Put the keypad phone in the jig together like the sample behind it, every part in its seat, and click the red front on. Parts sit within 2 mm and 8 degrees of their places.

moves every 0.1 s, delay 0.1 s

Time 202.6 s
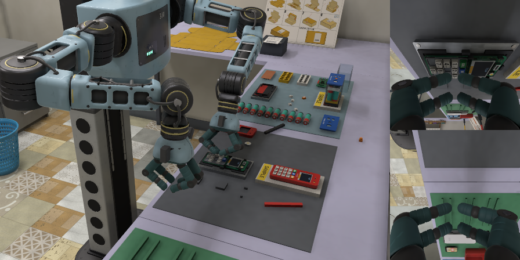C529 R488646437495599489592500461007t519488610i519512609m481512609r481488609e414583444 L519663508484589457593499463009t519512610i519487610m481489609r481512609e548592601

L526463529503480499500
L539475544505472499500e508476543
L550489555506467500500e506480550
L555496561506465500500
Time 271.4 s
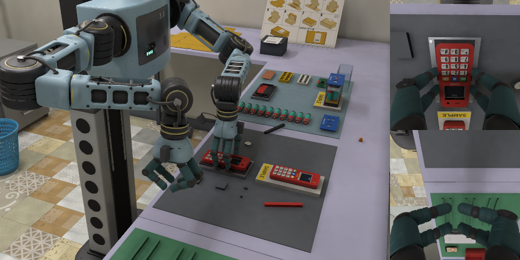C529 R487646438495599489592500461007t519488610i519512609m481512609r481488609e414583444 L523669509501600499540500592053t519534631i519465631m481465631r481534631e534614586

L500503501
hold
hold
L500505501
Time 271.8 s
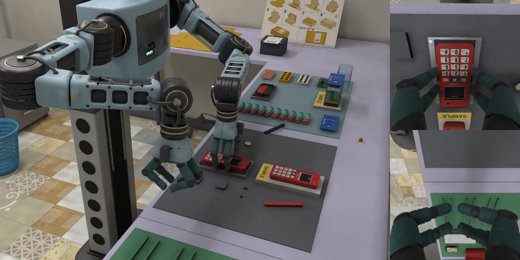C529 R487646438495599489592500461007t519488610i519512609m481512609r481488609e414583444 L523670509501600499540500592053t519534631i519465631m481465631r481534631e534614586

L500507501
L500509501
L500510501
L500512501500500500500
L500512501
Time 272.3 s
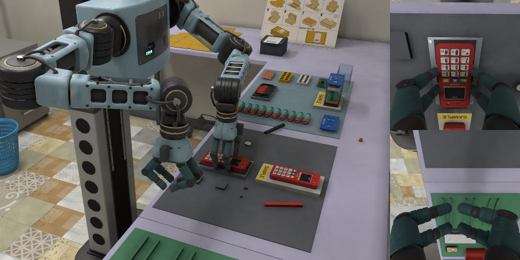C529 R487645438495599489592500461007t519488610i519512609m481512609r481488609e414583444 L523671509502600499540500592053t519534631i519466631m481466631r481535631e534614585

hold
hold
L500507502
L500503502
L500500502
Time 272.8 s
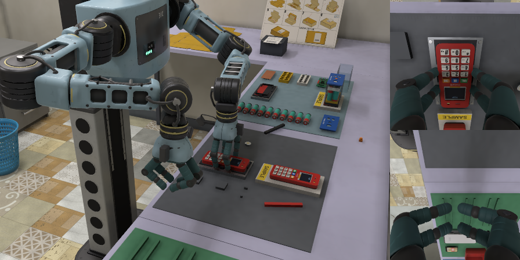C529 R487646438495599489592500461007t519488610i519512609m481512609r481488609e414583444 L523670509502600499540500592053t519534630i519466631m481466631r481535631e534614585

L500498502
L500497502
L500497502
L500497501
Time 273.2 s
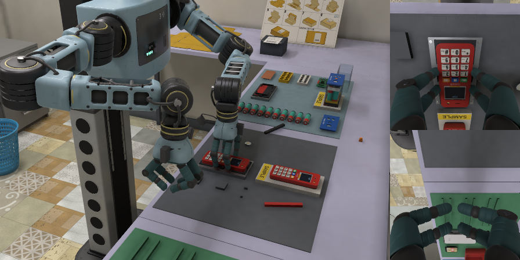C529 R488646437495599489592500461007t519488610i519512609m481512609r481488609e414583444 L523670509501600499540500592053t519534630i519466631m481466631r481535631e534614586

hold
hold
hold
L500501501
L500502501
